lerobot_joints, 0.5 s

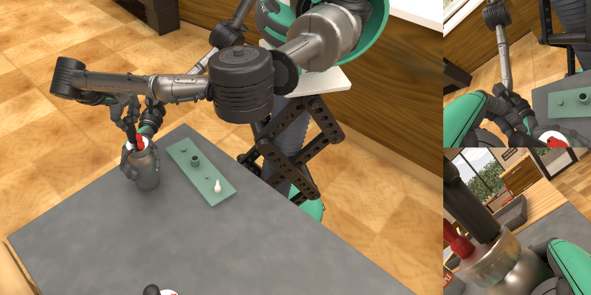R joints 26 -2 -42 56 104 -33 -16, 460 201 92, -29 92 -26, 95 30 1, 48, tips 16 14 123, 21 76 125, 5 77 125, -13 82 121, -26 87 108. L joints 96 42 -105 75 134 -81 -98, 477 168 241, 2 -1 -100, 54 84 0, 18, tips 17 -30 124, 24 -64 125, 6 -62 125, -10 -43 56, -22 -42 51. Torso joints 362. Base. Camera 355 781 794, -12 -66 -74, -98 18 1
{"right_j1.pos": 26.3, "right_j2.pos": -2.1, "right_j3.pos": -41.7, "right_j4.pos": 56.0, "right_j5.pos": 104.0, "right_j6.pos": -32.6, "right_j7.pos": -15.9, "right_grip.pos": 50, "right_thumb_x.pos": 15.7, "right_thumb_y.pos": 13.7, "right_thumb_z.pos": 123.3, "right_index_x.pos": 21.1, "right_index_y.pos": 75.9, "right_index_z.pos": 124.7, "right_middle_x.pos": 4.6, "right_middle_y.pos": 77.4, "right_middle_z.pos": 125.1, "right_ring_x.pos": -12.6, "right_ring_y.pos": 82.2, "right_ring_z.pos": 120.9, "right_little_x.pos": -25.9, "right_little_y.pos": 87.0, "right_little_z.pos": 108.2, "left_j1.pos": 95.9, "left_j2.pos": 42.1, "left_j3.pos": -105.4, "left_j4.pos": 75.2, "left_j5.pos": 133.9, "left_j6.pos": -80.6, "left_j7.pos": -97.9, "left_grip.pos": 18, "left_thumb_x.pos": 17.2, "left_thumb_y.pos": -30.4, "left_thumb_z.pos": 123.7, "left_index_x.pos": 23.6, "left_index_y.pos": -64.1, "left_index_z.pos": 125.3, "left_middle_x.pos": 6.1, "left_middle_y.pos": -62.2, "left_middle_z.pos": 125.3, "left_ring_x.pos": -10.0, "left_ring_y.pos": -43.2, "left_ring_z.pos": 55.7, "left_little_x.pos": -21.8, "left_little_y.pos": -41.6, "left_little_z.pos": 51.1, "t1.pos": 362.5, "forward.pos": 0.0, "left.pos": 0.0, "turn_left.pos": 0.0}

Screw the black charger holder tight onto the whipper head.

{"right_j1.pos": 26.4, "right_j2.pos": -2.0, "right_j3.pos": -42.1, "right_j4.pos": 56.1, "right_j5.pos": 103.6, "right_j6.pos": -32.3, "right_j7.pos": -15.2, "right_grip.pos": 34, "right_thumb_x.pos": 17.7, "right_thumb_y.pos": 53.6, "right_thumb_z.pos": 114.1, "right_index_x.pos": 20.3, "right_index_y.pos": 53.6, "right_index_z.pos": 120.3, "right_middle_x.pos": 4.6, "right_middle_y.pos": 63.6, "right_middle_z.pos": 120.9, "right_ring_x.pos": -13.0, "right_ring_y.pos": 74.1, "right_ring_z.pos": 119.4, "right_little_x.pos": -25.4, "right_little_y.pos": 85.9, "right_little_z.pos": 108.4, "left_j1.pos": 95.5, "left_j2.pos": 23.4, "left_j3.pos": -107.2, "left_j4.pos": 60.5, "left_j5.pos": 120.8, "left_j6.pos": -108.7, "left_j7.pos": -146.5, "left_grip.pos": 3, "left_thumb_x.pos": 16.2, "left_thumb_y.pos": -57.5, "left_thumb_z.pos": 112.7, "left_index_x.pos": 21.8, "left_index_y.pos": -48.9, "left_index_z.pos": 120.4, "left_middle_x.pos": 5.6, "left_middle_y.pos": -49.1, "left_middle_z.pos": 119.3, "left_ring_x.pos": -10.1, "left_ring_y.pos": -43.5, "left_ring_z.pos": 55.5, "left_little_x.pos": -21.1, "left_little_y.pos": -40.9, "left_little_z.pos": 51.3, "t1.pos": 361.7, "forward.pos": 0.0, "left.pos": 0.1, "turn_left.pos": 0.0}
